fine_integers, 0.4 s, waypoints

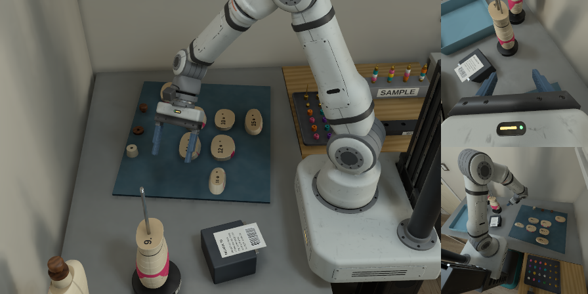R 493 -62 225, 23 62 -75, 94 -35 0, 77. Base. Camera 404 871 1153, -2 -72 -70, -100 4 0
49262,-6176,22474,-21461,-14855,-8162,7708,0,0,0

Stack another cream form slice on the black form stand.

44384,-19807,18059,-21537,-14435,-8497,7708,-3,0,0
